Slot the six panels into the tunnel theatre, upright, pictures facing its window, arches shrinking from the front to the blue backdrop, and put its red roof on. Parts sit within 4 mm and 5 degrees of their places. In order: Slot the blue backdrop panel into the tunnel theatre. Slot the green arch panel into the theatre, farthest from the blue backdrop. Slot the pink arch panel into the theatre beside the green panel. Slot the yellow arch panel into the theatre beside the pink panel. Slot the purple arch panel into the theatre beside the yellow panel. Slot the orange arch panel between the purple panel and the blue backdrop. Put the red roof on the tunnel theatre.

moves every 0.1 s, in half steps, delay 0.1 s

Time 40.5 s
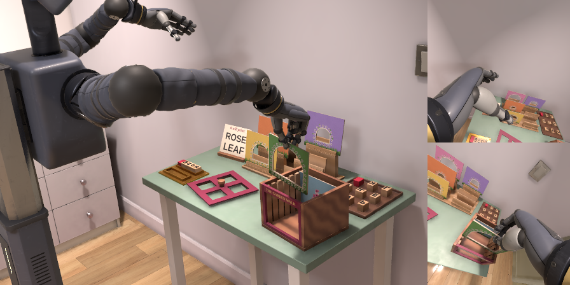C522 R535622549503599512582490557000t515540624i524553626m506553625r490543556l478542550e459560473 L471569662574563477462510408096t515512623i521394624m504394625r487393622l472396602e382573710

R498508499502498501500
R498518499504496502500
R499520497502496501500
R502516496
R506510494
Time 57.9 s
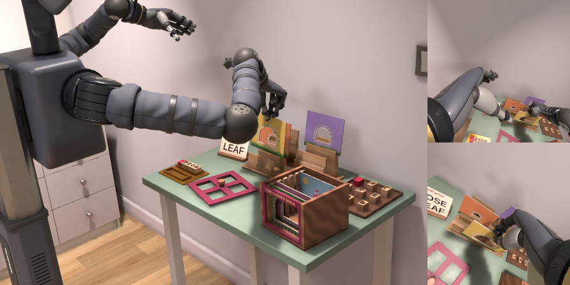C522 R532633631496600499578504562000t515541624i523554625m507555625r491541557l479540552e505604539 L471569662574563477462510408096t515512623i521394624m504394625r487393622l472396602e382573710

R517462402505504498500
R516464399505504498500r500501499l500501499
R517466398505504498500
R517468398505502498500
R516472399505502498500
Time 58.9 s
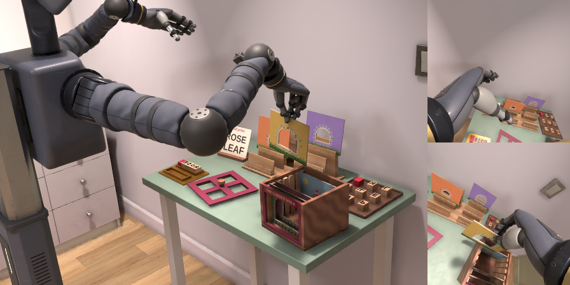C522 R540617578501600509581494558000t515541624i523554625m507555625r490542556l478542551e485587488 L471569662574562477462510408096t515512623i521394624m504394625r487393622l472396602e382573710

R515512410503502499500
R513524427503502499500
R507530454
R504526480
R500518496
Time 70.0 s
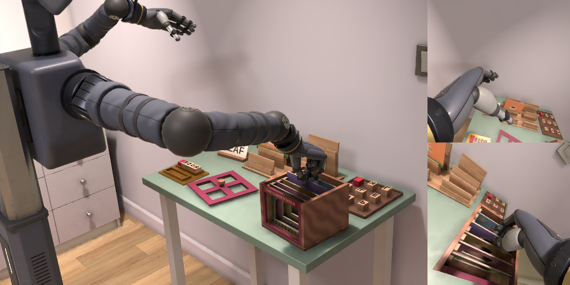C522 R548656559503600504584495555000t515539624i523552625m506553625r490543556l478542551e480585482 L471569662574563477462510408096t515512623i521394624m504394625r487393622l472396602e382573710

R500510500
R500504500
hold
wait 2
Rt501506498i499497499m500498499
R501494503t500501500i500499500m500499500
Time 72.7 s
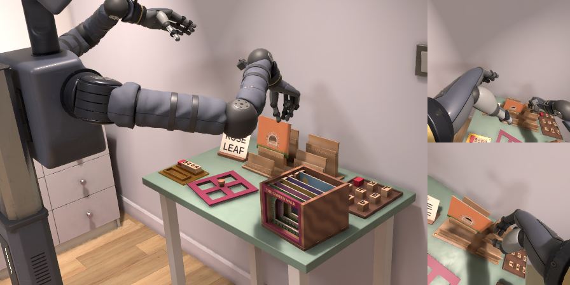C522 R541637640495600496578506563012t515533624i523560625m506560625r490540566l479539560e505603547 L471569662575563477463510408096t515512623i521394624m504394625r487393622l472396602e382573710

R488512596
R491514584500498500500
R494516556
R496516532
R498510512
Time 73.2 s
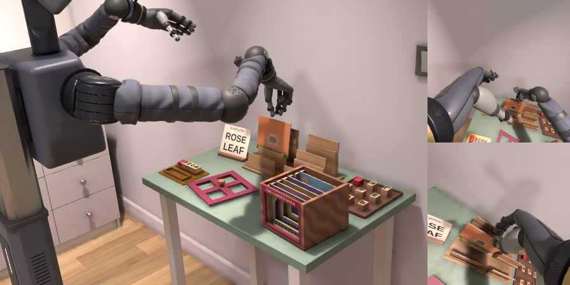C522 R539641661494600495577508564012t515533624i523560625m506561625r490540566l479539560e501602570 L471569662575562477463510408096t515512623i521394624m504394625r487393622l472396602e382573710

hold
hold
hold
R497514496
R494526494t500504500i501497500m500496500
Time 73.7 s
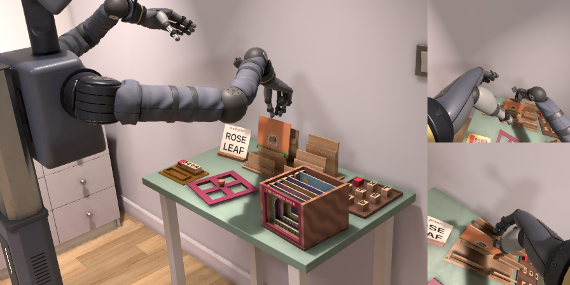C522 R539642662494600496577507564012t515533624i523560625m506561625r490540566l479539560e501602572 L471569662575562477462510408096t515512623i521394624m504394625r487393622l472396602e382573710

R494528494t500505500i501496500
R497520496i500495500m500495500
R497510496t500504500i500495500m500495500
R496502498t500504500i500495500m500495500
Rt500502500i500495500m500495500
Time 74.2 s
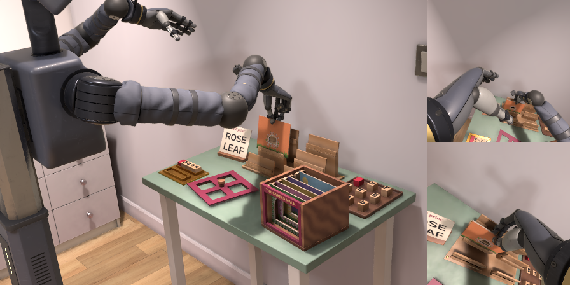C522 R538647661495600496577507564001t515538624i524555626m506554625r490540566l479539560e501605570 L471569662574563477462510408096t515512623i521394624m504394625r487393622l472396602e382573710

Rt501505498i499498499m500499499r500500499l500500499
Rt501511496i498497498m500497497r500500497l500500497
R500498500t502516494i498496497m499495496l501500497
R502482501t501513495r500500497
R505464498501500498500t501513495i499493497m499493497r500500497l501501498
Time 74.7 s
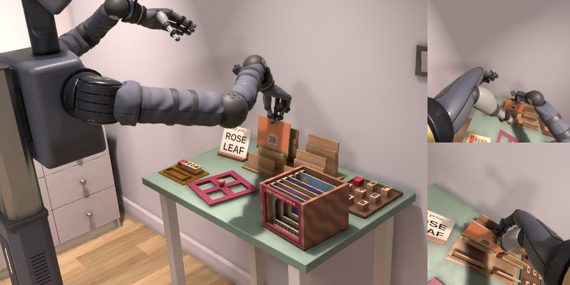C522 R538647661494600495577507564000t515540624i523554625m506554625r490540563l479539557e501605570 L471569662574563477462510408096t515512623i521394624m504394625r487393622l472396602e382573710

R510444478i499493498r500500497l501501498
R513436452r500500497l500500498e517484457
R517442423503502499500r500500497l500500498
R517456402504502500500
R518464392505502498500r500501498l500501498
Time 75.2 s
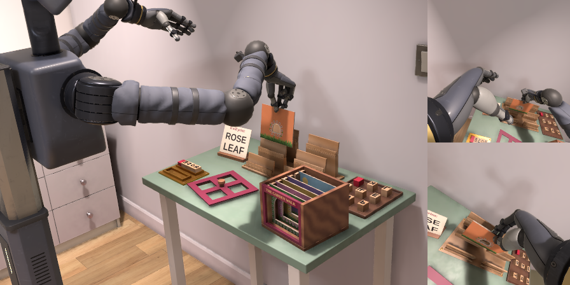C522 R541633650496600497577505563000t515540624i524553625m506553625r490540559l479540554e504601561 L471569662574562477462510408096t515512623i521394624m504394625r487393622l472396602e382574710

R517468391505502498500
R515470390505504498500
R515472390505504498500r499501499l500501499
R515474390505504498500
R516476388505504498500
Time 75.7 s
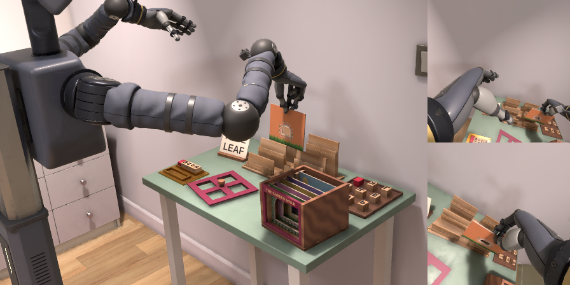C522 R545625620498600503579499561000t515540624i524553625m506553625r490541557l478541552e505599532 L471569662574562477462510408096t515512623i521394624m504394625r487393622l472396602e382574710

R516478388506502497500r500501499
R516480388506502497500
R516482388505504498500
R516484388505504498500
R516488388505502498500
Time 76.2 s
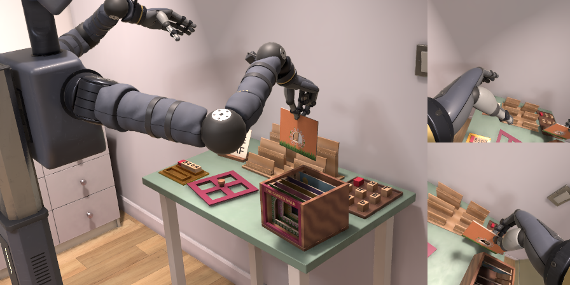C522 R549620590501600509581494558000t515540624i524553625m506553625r490542556l478542551e496594504 L471569662574562477462510408096t515512623i521394624m504394625r487393622l472396602e382574710

R515494390505502498500
R515502399
R513510414503502499500
R509518441
R506522469
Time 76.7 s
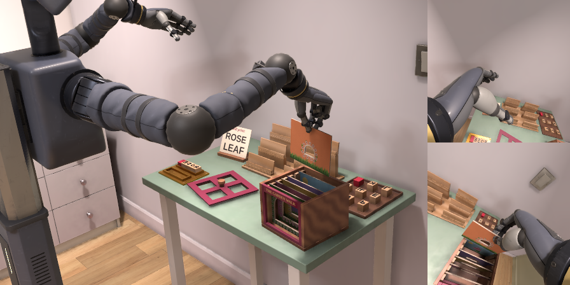C522 R552620564503599513582490556000t515540624i524553625m506553625r490542556l478542551e481584484 L471569662575562477462510408096t515512623i521394624m504394625r487393622l472396602e382574710

R501516489
hold
hold
R500498500
R500500500
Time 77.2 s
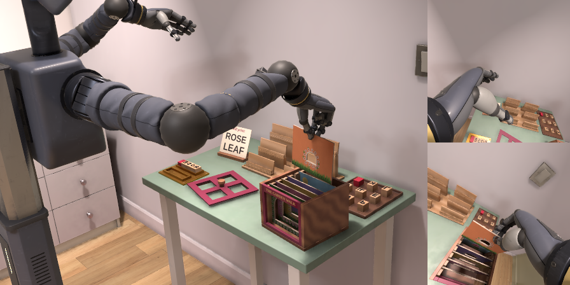C522 R553623562503599513582490556000t515540624i524553625m506553625r490542556l478542551e479583482 L471569662574563477462510408096t515512623i521394624m504394625r487393622l472396602e382573710

R498506499
R496514498503498499500
R497516496
R501514494
R505510491
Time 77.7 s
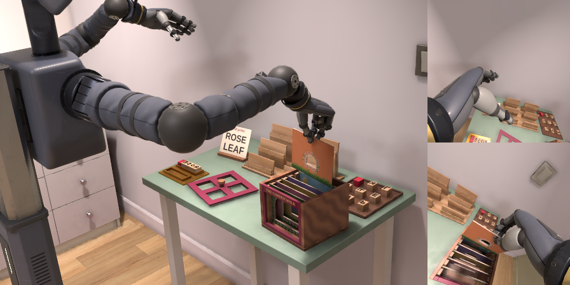C522 R552625561503599514581489557000t515540624i524553625m506553625r490542556l478542551e478582481 L471569662574563477462510408096t515512623i521394624m504394625r487393622l472396602e382573710

R508508489
R506512494
R499522502498500499500
R492542511492500493500
R486560517490500490500
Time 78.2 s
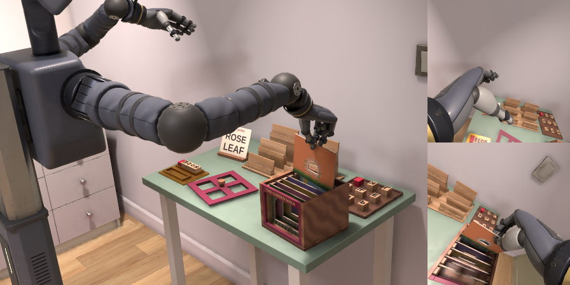C522 R553630560504599513582490557000t515540624i524553625m506553625r490542556l478542551e478582481 L471569662574563477462510408096t515512623i521394624m504394625r487393622l472396602e382573710

R488576514492500489500
R493580508499500490500
R496576503502500492500
R498568499504500493500
R498552499506500494500
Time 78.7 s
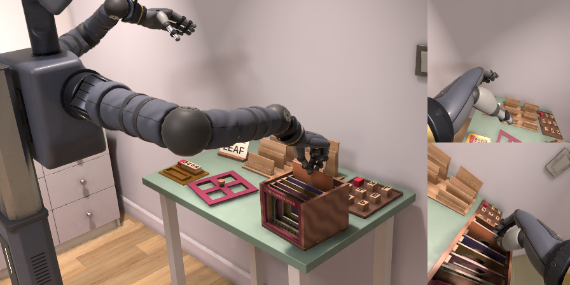C522 R552649562512599509580485557000t515540624i524553625m506553625r490542556l478542551e479584482 L471569662574563477462510408096t515512623i521394624m504394625r487393622l472396602e382573710

R498536499506500494500
R498520499
R500512500
hold
hold
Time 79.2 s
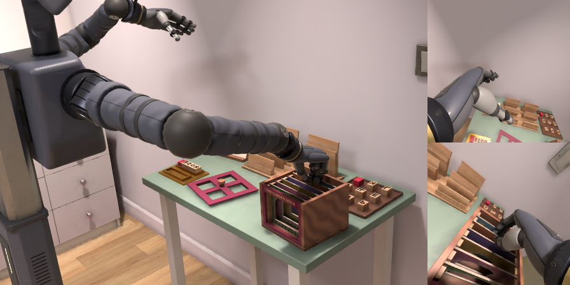C522 R551657562516598512580480557000t515540624i524553625m506553625r490542556l478542551e480586482 L471569662575563477462510408096t515512623i521394624m504394625r487393622l472396602e382573710

hold
Rt501506498i499496498m500497498
R500494500t499500500i500499500m500499500
R500484500t500499500i500502500m500502500
R498472499t500498500i500503500m500503500
R498450499t500497500i500504500m500504500
R494434506498498499500t500501500i500499500m500499500
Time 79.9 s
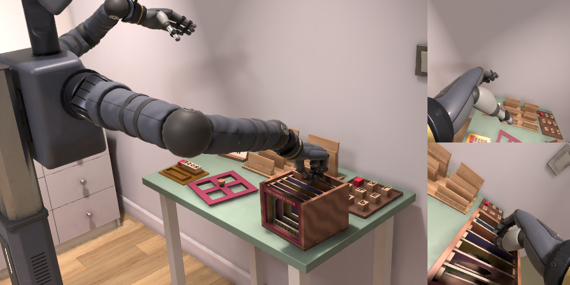C522 R551654562516598512580480557002t515538624i524555625m506555625r490542556l478542551e479585482 L471569662574563477462510408096t515512623i521394624m504394625r487393622l472396602e382573710

R471444528495496497500t500492500i500508500m500508500r500500503l500499501
R446466553491496495500t500486500i500514500m500514500r500499504l501497503
R430494569487496495500r500497504l501498505
R425518575485494494500r500499505
R424532577484492496500r500500504l500500502
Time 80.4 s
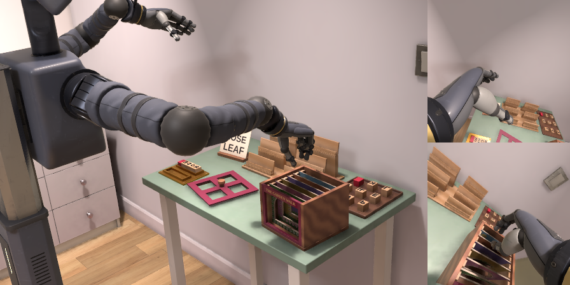C522 R540644574519598505577482561030t514524624i524570626m506570625r490540561l479539555e482587484 L471569662575562477463510408096t515512623i521394624m504394625r487393622l472396602e382573710

R425536575482492495500r500501503l500500502
R423538574481492494500m501500500r500500502e546564566
R423540574480492491500r500500502l500500502
R425538575480490491500
R423542574481490494500l500500502
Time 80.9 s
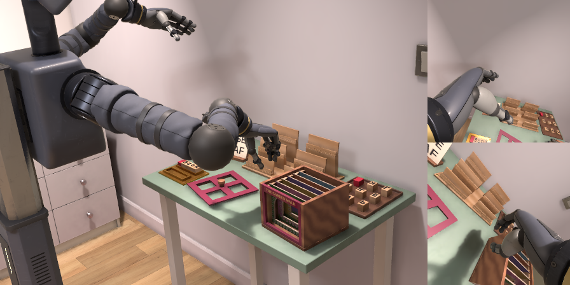C522 R522652591524597492572488568033t514523624i524571626m506571625r490540565l478539558e491601498 L471569662575563477463510408096t515512623i521394624m504394625r487393622l472396602e382573710

R424542572481492494500
R424542572481492494500
R426544573483492493500e512554616
R427544571487494495500e517520619
R433540564489496496500e515500613
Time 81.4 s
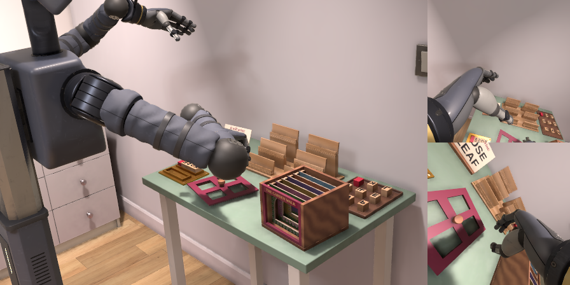C522 R503664611531592477566496575033t514523624i524571626m507571625r490541566l478539560e497619526 L471569662574563477463510408096t515512623i521394624m504394625r487393622l472396602e382573710

R443536553490496497500e507498600
R459530537e499502568
R477522521e497502539
R491512509500500500500
R496504503
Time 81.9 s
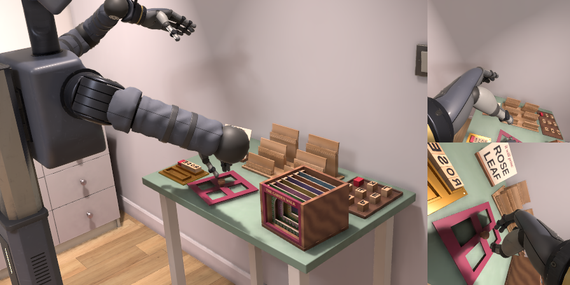C522 R490673623534590472564500577033t514523624i524571626m507571625r490541566l478539560e499620549 L471569662575562477462510408096t515512623i521394624m504394625r487393622l472396602e382573710

hold
hold
R500508500500506500500
R500518500500514500500e497506514
R500526500500518500500e498500524
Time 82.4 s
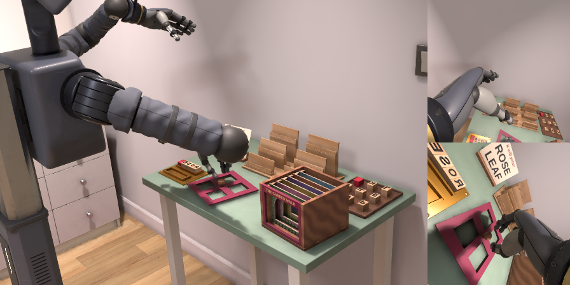C522 R490674623533590471566500575033t514523624i524571626m507571625r490541566l478539560e499621549 L471569662575562477462510408096t515512623i521394624m504394625r487393622l472396602e382573710

R500528500500518500500t501504500i500495500m500496500e499494527
R499526502500512500500t501511500i500494500m500490500e500494521
R500520500i500494500m500495500e502494513
Rt500504500i500494500m500494500
Rt500499500i500499500m500498500
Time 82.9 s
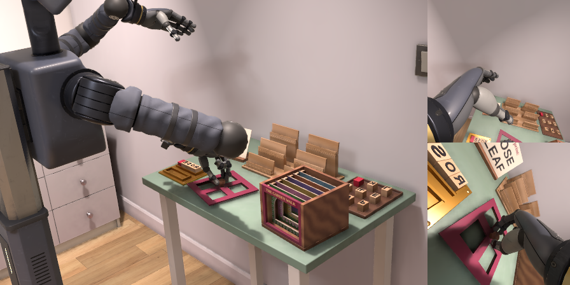C522 R490680623530590468574500567018t515531624i524565626m507564626r490541566l478539560e499620555 L471569662574563477462510408096t515512623i521394624m504394625r487393622l472396602e382573710

R500502500t501513496i499493498m499491497r500500499l501500498
R500502500t503527489i498488495m499487493r500500497
Rt504530487i498486494m499486493l501500497
R500498500t503528489i498486495r500500497
R500482500t503526490m499486494r500500497l501500497e507482504
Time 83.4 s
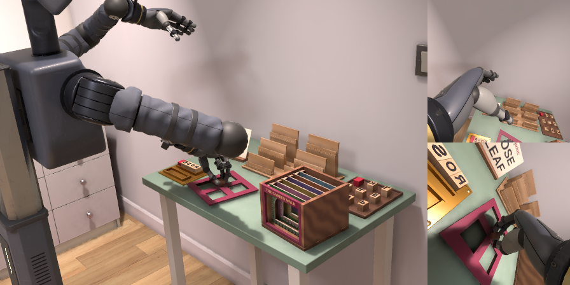C522 R489680623530590468574500567014t515533624i524562625m506562625r490540563l479539557e499620555 L471569662575562477462510408096t515512623i521394624m504394625r487393622l472396602e382573710

R501462498i497487496r500500497e518456510
R508434493t502523491i497489496m499488495r500500497l500500498e527426508
R517414482t502521492i498490496m500489495r500500497l500500498e533398498
R531410464499498502500t502519494i499491497m500490496l500501498e531394469
R542418448496496503500t502517494m500491496r500501498l500501498
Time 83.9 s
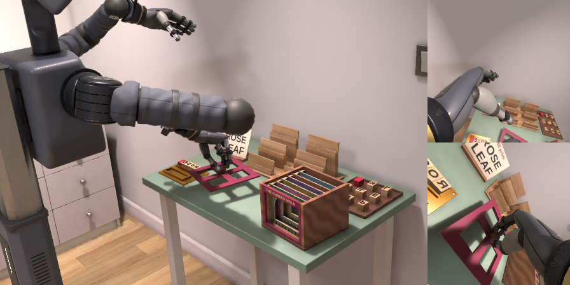C522 R492665621530590468574499568014t515532624i524562625m506562625r490540559l479539553e504605556 L471569662575562477462510408096t515512623i521394624m504394625r487393622l472396602e382573710

R552430435496496503500t501517494
R558438432497496501500t501516495i498492498r499501499l500501499
R562446429496494500500t501517494r499501499
R563452427496494500500t501518494l500501499
R564458425496494500500r500501499l500501499
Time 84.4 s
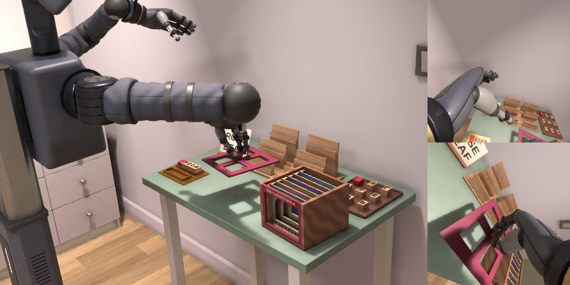C522 R506649603531589467570503571015t515532624i524562625m506562625r490542557l478541552e507588532 L471569662574562477462510408096t515512623i521394624m504394625r487393622l472396602e382573710

R565462424496494500500
R566468422495494502500t501517494r500501499
R567472420495494502500
R567474420497494501500
R569478419497494501500
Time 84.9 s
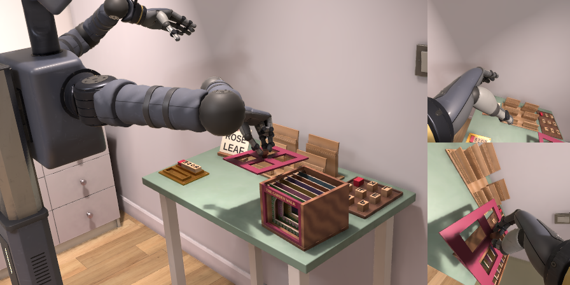C522 R524640582531588465566506575015t515532624i524562625m506562625r490543556l478542551e497584503 L471569662574562477462510408096t515512623i521394624m504394625r487393622l472396602e382573710

R568486418496494500500
R568494418
R563502427498496499500
R552512439
R533520461
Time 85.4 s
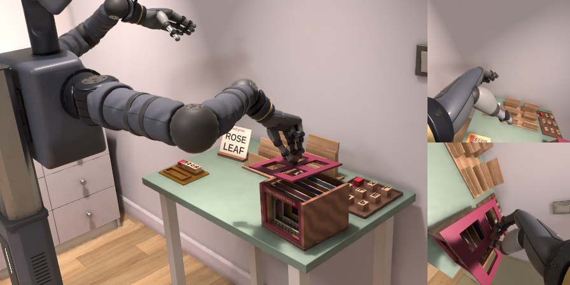C522 R541638561533587464563508578015t515532624i523562625m506562625r490543556l478542551e483584485 L471569662574563477462510408096t515512623i521394624m504394625r487393622l472396602e382573710

R517522482
R506514494
hold
hold
hold
hold
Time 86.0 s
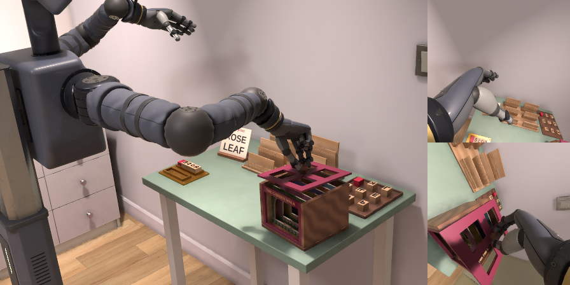C522 R544642557533587464563508578015t515532624i523562625m506562625r490543556l478542551e480585483 L471569662575563477462510408096t515512623i521394624m504394625r487393622l472396602e382573710

hold
R501506503503498504500
R501512503503498506500
R502516501502498505500
R501516503
R500510509t500517494
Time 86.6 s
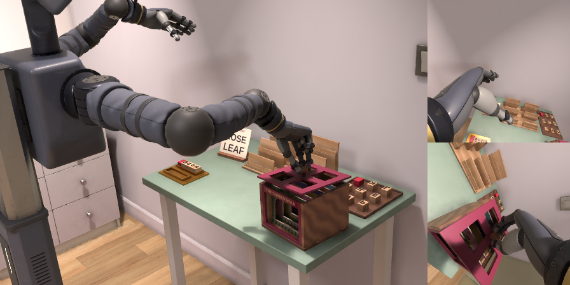C522 R544644557531589466561509578015t515532624i523562625m506562625r490543556l478542551e481585483 L471569662574563477462510408096t515512623i521394624m504394625r487393622l472396602e382573710

R501504514
R500504512504500500500
R501506503507500499500
R499508497510500499500
R497510496511500497500
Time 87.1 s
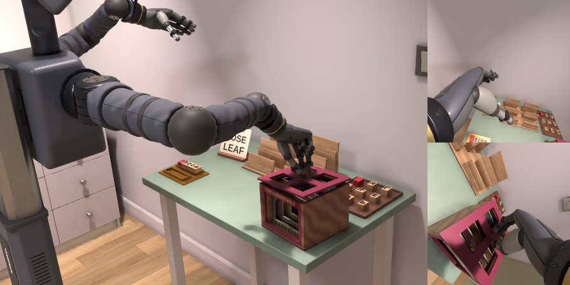C522 R545646559531590468561507579015t515531624i523561625m506561625r490543556l478542551e482585484 L471569662574562477462510408096t515512623i521394624m504394625r487393622l472396602e382573710

R497510496510500499500
R500508496507500499500
hold
hold
Rt500519494i499492497
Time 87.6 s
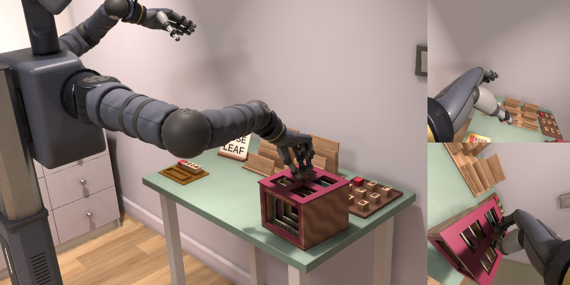C522 R545648559532591475561500579015t515532624i523562625m506561625r490543556l478542551e479585482 L471569662574563477462510408096t515512623i521394624m504394625r487393622l472396602e382573710

hold
Rt500514496i499494498m500493498
Rt500505499i500498500m500498499
R500498500t500499500i500501500m500501500
R500496500t500498500i500502500m500502500
R500494500t500500499i499500500m500499500
R500484500t500500499i500501500m500500499
R496472500t500494500i500506500m500506500r500500501l500500501
R483452498t500485501i500514500m500515500r500499504l500498504
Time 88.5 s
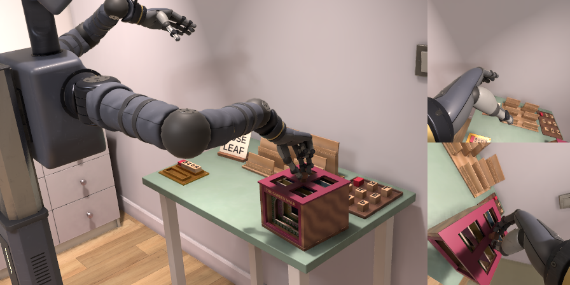C522 R545647558532591475561500579018t515530624i523564626m506562625r490543556l478542551e479585482 L471569662574563477462510408096t515512623i521394624m504394625r487393622l472396602e382573710

R467434493t500482501i500518500m500518500r500497505l500499503
R445424488m500513500r500498506l501498505
R430422487t500494500r500499503l500500503
R428430486r500500502l500500503e458508472
R434442487r500500502e467512477
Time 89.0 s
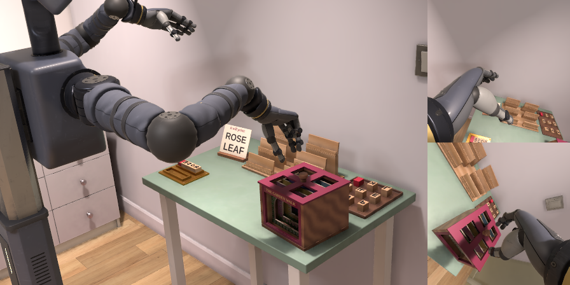C522 R534630557532591475561500579056t515511625i524583625m506582625r490540562l478540556e471585476 L471569662574563477462510408096t515512623i521394624m504394625r487393622l472396602e382573710

R451460489l501500502
R469476494r500500502
R486488497r500500502
Rl500499501
R500500500
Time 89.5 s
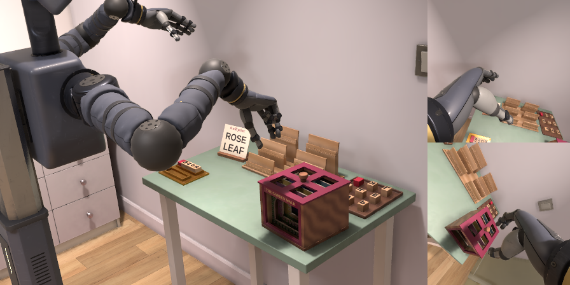C522 R522620554532591475561500579057t515510625i524583625m506583625r490540565l479540559e466587472 L471569662574563477462510408096t515512623i521394624m504394625r487393622l472396602e382573710

hold
hold
hold
hold
hold
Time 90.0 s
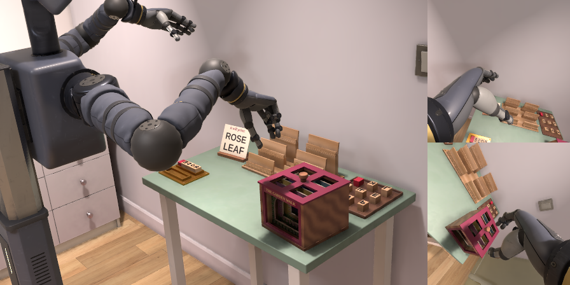C522 R522620554532591475561500579057t515511625i524583625m506583625r490540566l478539560e466586472 L471569662575563477462510408096t515512623i521394624m504394625r487393622l472396602e382573710

hold
hold
hold
hold
hold
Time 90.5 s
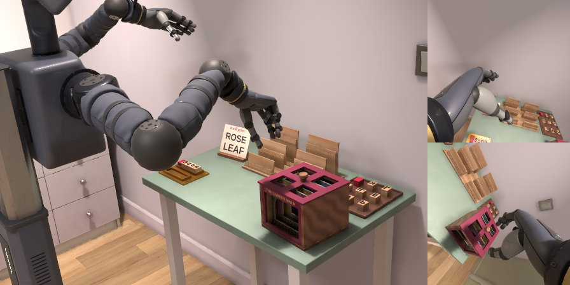C522 R523620554532591475561500579057t515511625i524583625m506583625r490540566l478539560e466586472 L471569662575563477462510408096t515512623i521394624m504394625r487393622l472396602e382573710

done
